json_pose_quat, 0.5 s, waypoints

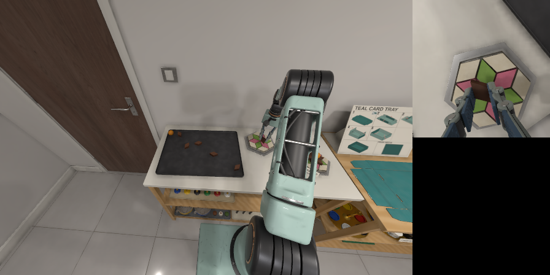R 607 -186 87, 0 0 -100, 45 89 -1, 25. Base. Camera 0 140 714, 68 4 -73, 6 -100 0
{"arm": {"position": [0.607, -0.186, 0.087], "rotation": [0.001, -0.229, -0.973, 0.003], "gripper": 0.025}, "base": [0.000, 0.000, 0.000]}

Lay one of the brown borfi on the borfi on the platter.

{"arm": {"position": [0.607, -0.187, 0.081], "rotation": [-0.001, -0.231, -0.973, 0.004], "gripper": 0.022}}
